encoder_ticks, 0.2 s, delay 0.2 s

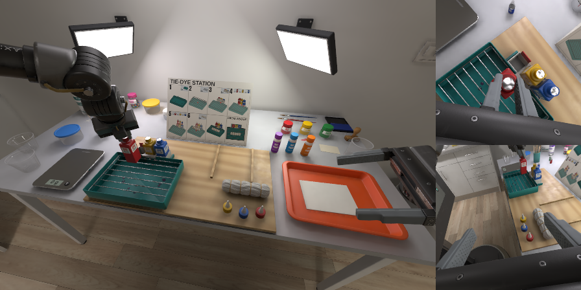R joints 44 74 -10 141 -51 33 -86, 355 -219 301, 13 90 -42, 99 -13 3, 110. L joints 130 38 -134 112 -70 -6 12, 573 390 191, 40 28 -87, 58 -81 0, 21. Torso joints 606. Camera 135 10 561, 76 8 -65, 11 -99 0
2546,2893,1937,3652,1473,2422,1073,110,3532,2480,527,3322,1255,1977,2182,21,606

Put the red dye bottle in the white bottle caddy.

2548,2894,1937,3653,1473,2424,1075,110,3468,2462,563,3169,1256,1984,2078,9,605
